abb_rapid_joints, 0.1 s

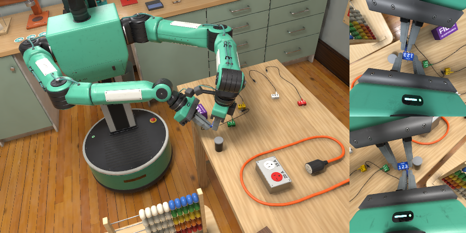R joints 91 -17 -92 57 -108 44 -151, 665 362 78, 43 60 -67, 81 -59 0, 4. L joints 92 48 -81 68 100 -103 77, 678 396 87, -14 -18 -97, -81 58 0, 29. Torso joints 462. Camera 1390 142 856, -72 11 -69, 26 96 -12
T_ROB_R: MoveAbsJ [91.4,-17.0,-92.1,56.7,-108.4,44.4,-151.1], vmax, fine, tool0;
T_ROB_R: g_MoveTo 4.3;
T_ROB_L: MoveAbsJ [91.5,48.3,-81.1,68.2,100.0,-103.0,76.5], vmax, fine, tool0;
T_ROB_L: g_MoveTo 29.2;
Set_torso [462.4];

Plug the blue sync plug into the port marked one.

T_ROB_R: MoveAbsJ [91.6,-15.8,-92.5,58.9,-109.3,44.6,-149.5], vmax, fine, tool0;
T_ROB_R: g_MoveTo 0.0;
T_ROB_L: MoveAbsJ [91.5,48.3,-81.2,68.2,99.9,-103.0,76.6], vmax, fine, tool0;
T_ROB_L: g_MoveTo 0.0;
